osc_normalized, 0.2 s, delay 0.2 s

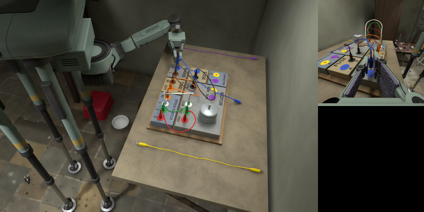R 572 193 101, -7 -98 -17, -100 7 0, 11. Base. Camera 405 -749 845, 5 65 -76, 100 -8 0

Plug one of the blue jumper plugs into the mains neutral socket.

[0.000, 0.000, -0.013, 0.000, 0.000, 0.000, 1.00, 0.000, 0.000, 0.000]
